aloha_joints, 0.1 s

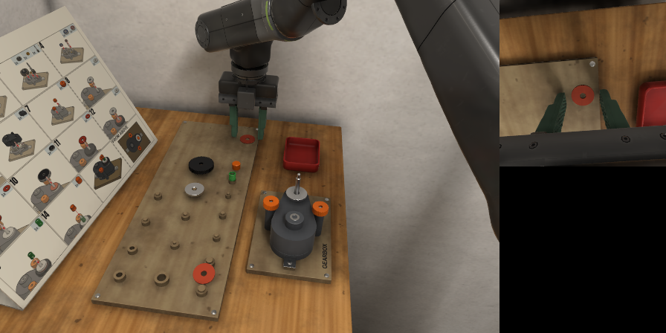R joints -1 64 50 0 66 43, 736 -57 20, 0 0 -100, -67 -74 0, 44. Torso joints 495. Camera 128 360 498, 65 -45 -61, -56 -83 2
[-0.012, 1.117, 0.876, 0.002, 1.144, 0.744, 0.40, 0.495]

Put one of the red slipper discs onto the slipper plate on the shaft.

[-0.012, 1.126, 0.880, 0.002, 1.131, 0.744, 0.40, 0.495]
